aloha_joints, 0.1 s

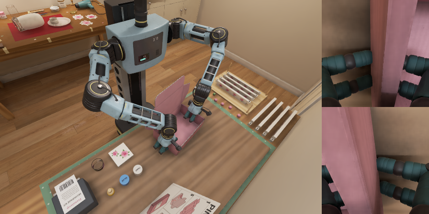R joints 92 38 -115 88 -87 66 -44, 507 -193 4, 0 1 -100, 3 -100 -1, 3, tips 18 -12 106, 19 7 105, -19 11 106, -19 -8 106. L joints 100 19 -123 91 -78 53 -16, 473 44 15, 2 -12 -99, 15 -98 12, 3, tips 19 11 106, 19 -9 104, -19 -9 105, -19 10 106. Torso joints 619. Base. Camera 741 -487 782, -45 45 -77, 65 76 6
[1.748, 0.332, -2.152, 1.587, -1.353, 0.934, -0.281, 0.03, 0.019, 0.011, 0.106, 0.019, -0.009, 0.104, -0.019, -0.009, 0.105, -0.019, 0.010, 0.106, 1.614, 0.670, -2.013, 1.536, -1.510, 1.147, -0.761, 0.02, 0.018, -0.012, 0.106, 0.019, 0.007, 0.105, -0.019, 0.011, 0.106, -0.019, -0.008, 0.106, 0.619, 0.000, 0.000, 0.000]

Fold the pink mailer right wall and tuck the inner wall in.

[1.735, 0.225, -2.166, 1.490, -1.337, 1.031, -0.275, 0.00, 0.019, 0.003, 0.100, 0.019, 0.003, 0.095, -0.019, 0.003, 0.096, -0.019, -0.004, 0.094, 1.600, 0.655, -2.025, 1.524, -1.526, 1.134, -0.742, 0.00, 0.018, -0.001, 0.099, 0.019, -0.005, 0.094, -0.019, -0.006, 0.093, -0.019, 0.006, 0.093, 0.619, 0.000, 0.000, 0.000]
